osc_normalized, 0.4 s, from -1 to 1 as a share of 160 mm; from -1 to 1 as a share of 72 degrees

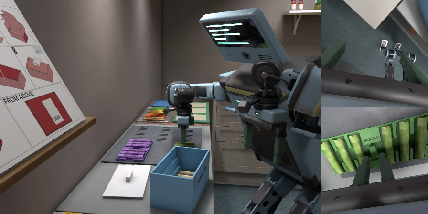R 352 -228 76, 0 0 -100, -49 -87 0, 20. L 401 358 230, 0 -1 -100, 0 -100 1, 110. Base. Camera 940 996 519, -35 -91 -21, -93 36 0

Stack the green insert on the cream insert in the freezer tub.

[0.013, 0.003, -0.070, 0.000, 0.000, 0.000, 0.64, 0.000, 0.000, 0.000, 0.000, 0.000, 0.000, -1.00, 0.000, 0.000, 0.000]
